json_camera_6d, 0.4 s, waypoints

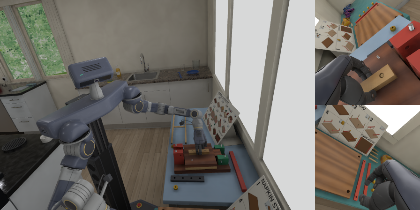R -97 448 591, 13 89 43, 95 2 -33, 12, tips 15 28 124, 15 66 125, 6 44 74, -10 40 66, -21 39 60. L 266 298 1141, 16 91 39, 8 -40 91, 25, tips 15 -26 124, 24 -66 125, 6 -66 125, -10 -43 56, -22 -42 51. Base. Camera 887, -13 -89 -43
{"right": {"position": [-0.097, 0.448, 0.591], "rotation": [0.299, -0.451, 0.841, 0.945, 0.021, -0.325], "gripper": 0.012, "thumb": [0.015, 0.028, 0.124], "index": [0.015, 0.066, 0.125], "middle": [0.006, 0.044, 0.074], "ring": [-0.010, 0.040, 0.066], "little": [-0.021, 0.039, 0.060]}, "left": {"position": [0.266, 0.298, 1.141], "rotation": [-0.984, 0.116, 0.138, 0.080, -0.401, 0.912], "gripper": 0.025, "thumb": [0.015, -0.026, 0.124], "index": [0.024, -0.066, 0.125], "middle": [0.006, -0.066, 0.125], "ring": [-0.010, -0.043, 0.056], "little": [-0.022, -0.042, 0.051]}, "base": [0.000, 0.000, 0.000]}

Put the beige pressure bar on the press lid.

{"right": {"position": [-0.097, 0.448, 0.591], "rotation": [0.299, -0.451, 0.841, 0.945, 0.021, -0.325], "gripper": 0.012, "thumb": [0.015, 0.028, 0.124], "index": [0.015, 0.065, 0.125], "middle": [0.006, 0.044, 0.074], "ring": [-0.010, 0.041, 0.066], "little": [-0.021, 0.040, 0.059]}, "left": {"position": [0.266, 0.299, 1.141], "rotation": [-0.984, 0.116, 0.138, 0.080, -0.402, 0.912], "gripper": 0.031, "thumb": [0.015, -0.022, 0.124], "index": [0.024, -0.070, 0.125], "middle": [0.006, -0.070, 0.125], "ring": [-0.010, -0.044, 0.055], "little": [-0.021, -0.042, 0.051]}, "base": [0.000, 0.000, 0.000]}
